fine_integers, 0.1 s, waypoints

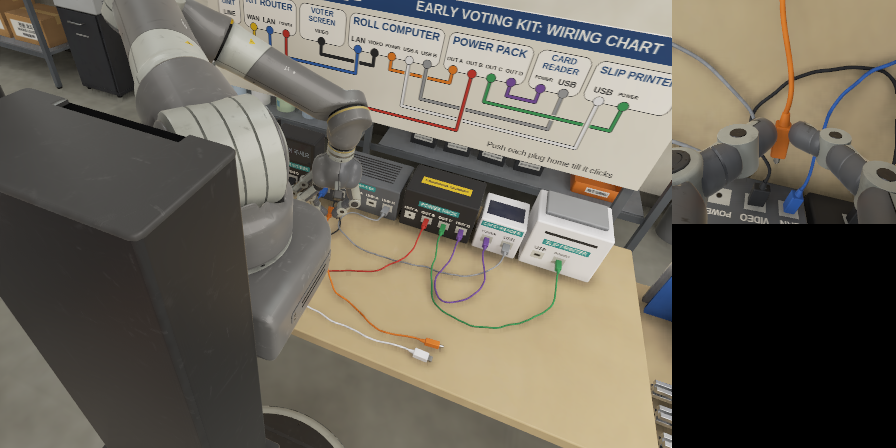R 513 44 92, 6 11 -99, -34 94 8, 8, tips 0 -17 175, 30 99 175, 0 14 177, -30 108 170. Base. Camera -259 -245 775, 71 25 -66, 38 -92 6
51337,4378,9191,-5217,30115,1485,782,0,-1747,17480,3034,9899,17514,0,1365,17697,-3034,10789,17034,0,0,0

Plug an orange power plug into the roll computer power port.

53986,2752,8653,-2509,30319,1444,0,0,-850,17116,3034,9885,17523,0,-47,17107,-3034,10847,17006,0,2,-2
